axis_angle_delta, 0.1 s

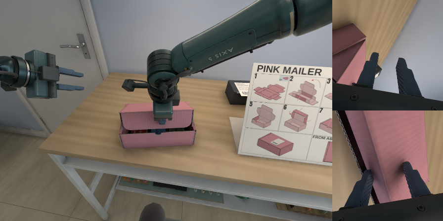R 487 -19 133, 42 0 -91, 91 -1 42, 50. L 552 232 221, 66 -51 -55, 64 -1 77, 30. Base. Head -4 40. Camera 114 -6 457, 76 -5 -64, -7 -100 0

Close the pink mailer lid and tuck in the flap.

right position: 0.1 0.0 -0.3; rotation: -0.04 -1.00 0.04 0.3; gripper: 4.9
left position: 0.0 0.0 0.0
base: 0.0 0.0 0.0
